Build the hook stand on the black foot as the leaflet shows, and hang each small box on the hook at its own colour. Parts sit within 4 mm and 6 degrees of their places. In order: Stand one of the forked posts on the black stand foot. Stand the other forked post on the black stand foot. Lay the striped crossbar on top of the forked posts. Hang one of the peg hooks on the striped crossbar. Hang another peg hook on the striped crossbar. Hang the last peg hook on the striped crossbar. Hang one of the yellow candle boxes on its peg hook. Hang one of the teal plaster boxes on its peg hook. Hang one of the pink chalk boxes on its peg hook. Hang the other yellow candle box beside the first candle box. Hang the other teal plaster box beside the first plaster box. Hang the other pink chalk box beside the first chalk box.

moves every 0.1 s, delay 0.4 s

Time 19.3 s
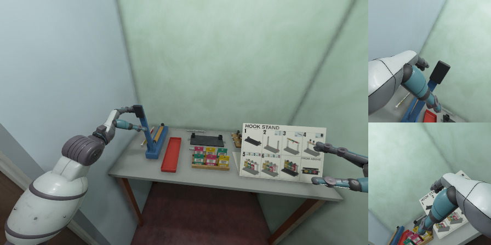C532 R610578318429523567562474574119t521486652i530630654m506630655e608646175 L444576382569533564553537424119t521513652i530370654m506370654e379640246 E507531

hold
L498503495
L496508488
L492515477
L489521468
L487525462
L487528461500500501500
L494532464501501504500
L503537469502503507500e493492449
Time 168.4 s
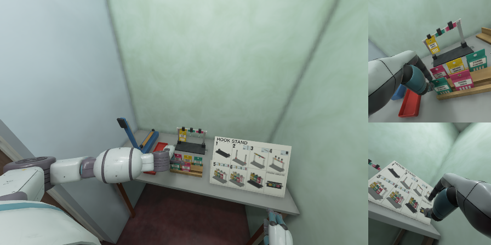C532 R590654308534550579520414546015t521533653i523583654m508554593e560649137 L480660388504597524504524403000t522457653i525430655m508446593e369596316 E523532

Lt501492497i502511496m500500497
L500499500t501486495i503518494m500501496
L500492500t502483494i503518493m500501496
L500482500t502483494m500500496
L500470500t502481493i503517493m500500496
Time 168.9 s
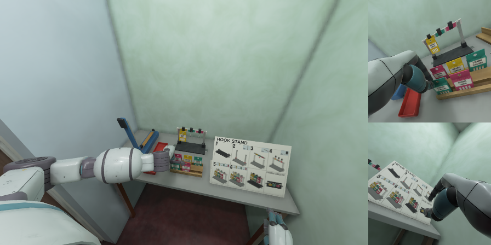C532 R590654308534550579520414546015t521533653i523583654m508554593e560649137 L480660387504597524504524403000t522453653i525434656m508446593e369596316 E523532

L500462500t502481494m500500496e496483505
L501457502m500500496
L503457505500500500500
L508462513501500500500m500500496
L514465524502500499500
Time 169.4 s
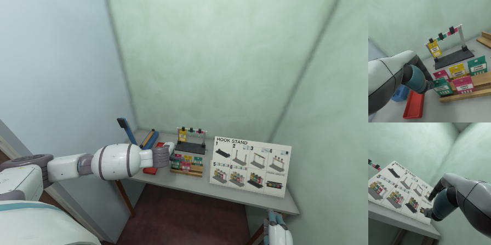C532 R590654308534550580520414546015t521533653i523583654m508554593e560649137 L480651387504597524504524403000t521453653i525436655m509446586e368594316 E523532

L520477534503501499500t503483494m500499497e521504519
L523488542504501499500e526508520
L525499544505501499500e529514518
L526504545506500498500m500499499e530516516
L525515541506500498500e529518512
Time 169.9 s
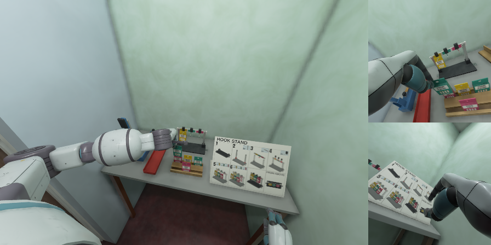C532 R590654308534550579520414546015t521533653i523583654m508554593e560649138 L485630396505596526504526404000t521452653i525436655m509446581e371589322 E523532

L523523538507501499500e527519508
L519527533506501499500e524518506
L516525529504501499500e521516505
L512518522503500499500e517511504
L508509515
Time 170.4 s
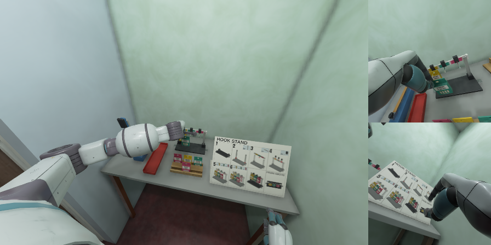C532 R590654308534550579520414546015t521533653i523583654m508554593e560649138 L498633419507594534504534406000t521452653i525436655m509444579e386596331 E523532

L504505508
hold
hold
hold
hold
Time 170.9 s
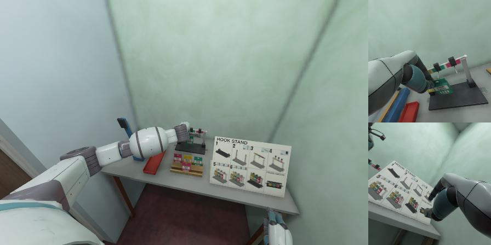C532 R590654308534550579520414546015t521533653i523583654m508554593e560649138 L504642431508592538503538408000t521452653i525436655m509444579e397602334 E523532

hold
L501500506498500499500
L502501511497499499500
L503501516497499499500
L504501517498500500500
L504500518498500500500
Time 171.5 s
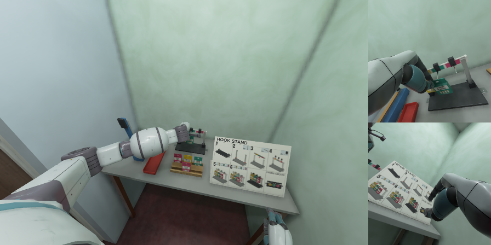C532 R590654308534550579520414546015t521533653i523583654m508554593e560649138 L505642432508592539503538408000t521452653i525436655m509444579e397603335 E523532

L504500517
L503500515
L503501511500500500500
hold
hold
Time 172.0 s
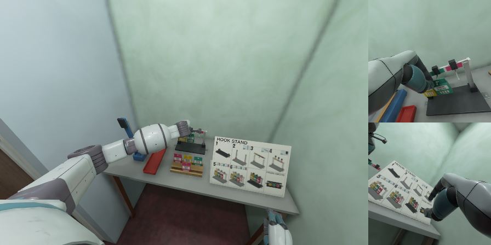C532 R590654308534550579520414546015t521533653i523583654m508554593e560649138 L506643439509594534504534406000t521452653i525436655m509444579e403602337 E523532

L499500500
hold
Lt504482493
hold
Lt503487495i502513495
